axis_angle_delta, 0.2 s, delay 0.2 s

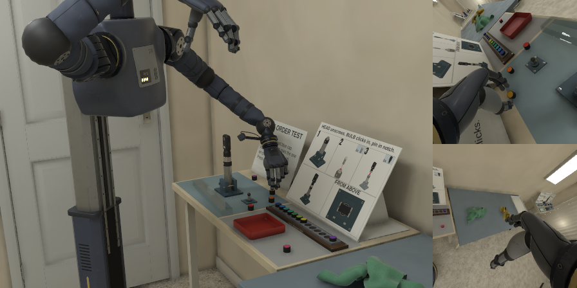R 449 -284 604, 0 0 -100, 100 0 0, 96, tips 15 -12 123, 21 106 124, 4 106 125, -13 107 122, -28 104 102. L 359 433 38, 0 0 -100, -60 80 0, 31, tips 15 -24 125, 24 -70 125, 7 -69 125, -10 -40 66, -21 -40 60. Base. Camera 944 -1421 705, -38 89 -25, 92 39 -4

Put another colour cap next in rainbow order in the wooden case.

right position: 0.0 0.0 0.0
left position: 0.0 0.0 -1.7; gripper: 1.0; thumb: 0.1 -1.8 -0.5; index: -0.1 0.8 -0.2; middle: -0.1 0.8 -0.3; ring: 0.0 -0.1 -0.2; little: 0.0 0.0 -0.2
base: 0.0 0.0 0.0
